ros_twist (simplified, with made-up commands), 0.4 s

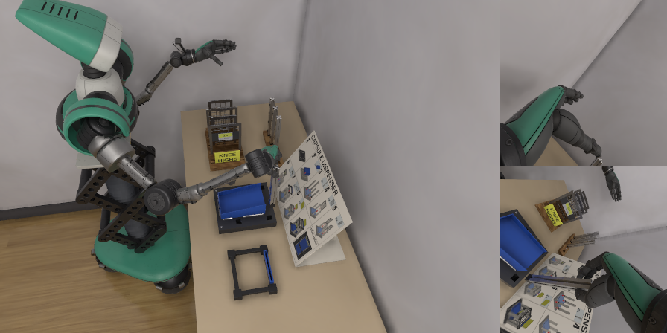R 572 -369 308, 53 3 -85, -5 100 1, 15, tips 15 30 124, 24 60 126, 6 60 125, -10 42 56, -22 42 51. L 499 251 374, 80 -59 -5, -58 -76 -29, 96, tips 15 12 123, 21 -106 124, 4 -106 125, -13 -107 122, -28 -104 102. Base. Camera 332 -1114 1209, 14 65 -75, 98 -18 3

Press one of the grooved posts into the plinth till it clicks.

right_twist: {linear: {x: -0.004, y: -0.008, z: -0.137}, angular: {x: 0.00, y: 0.00, z: 0.00}}
right_gripper: {position: 0.000}
right_thumb: {thumb_x: 0.000, thumb_y: 0.000, thumb_z: 0.000}
right_index: {index_x: 0.000, index_y: 0.000, index_z: 0.000}
right_middle: {middle_x: 0.000, middle_y: 0.000, middle_z: 0.000}
right_ring: {ring_x: 0.000, ring_y: 0.000, ring_z: 0.000}
right_little: {little_x: 0.000, little_y: 0.000, little_z: 0.000}
left_twist: {linear: {x: 0.000, y: 0.000, z: 0.000}, angular: {x: 0.00, y: 0.00, z: 0.00}}
left_gripper: {position: 0.096}
left_thumb: {thumb_x: 0.000, thumb_y: 0.000, thumb_z: 0.000}
left_index: {index_x: 0.000, index_y: 0.000, index_z: 0.000}
left_middle: {middle_x: 0.000, middle_y: 0.000, middle_z: 0.000}
left_ring: {ring_x: 0.000, ring_y: 0.000, ring_z: 0.000}
left_little: {little_x: 0.000, little_y: 0.000, little_z: 0.000}
cmd_vel: {linear: {x: 0.000, y: 0.000}, angular: {z: 0.000}}
